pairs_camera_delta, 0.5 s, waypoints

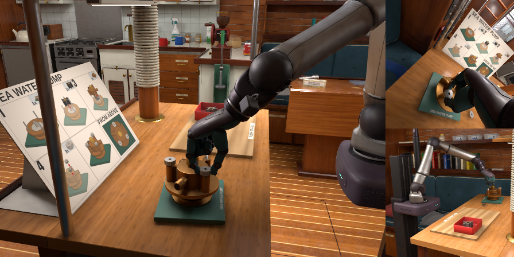R 27 85 677, -1 94 35, -97 -9 22, 8, tips 12 31 124, 15 64 125, 7 45 63, -10 43 56, -22 42 51. Base. Camera 432, 1 -93 -36

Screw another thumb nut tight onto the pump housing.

position x=+0 y=+0 z=+0 rotation rx=+0.0 ry=+0.3 rz=+0.0 grip=+9 thumb thumb_x=+1 thumb_y=-8 thumb_z=+0 index index_x=+0 index_y=+7 index_z=+0 middle middle_x=+0 middle_y=+0 middle_z=+2 ring ring_x=+0 ring_y=+0 ring_z=+1 little little_x=+1 little_y=-1 little_z=+1 | base forward=+0 left=+0 turn_left=+0.0
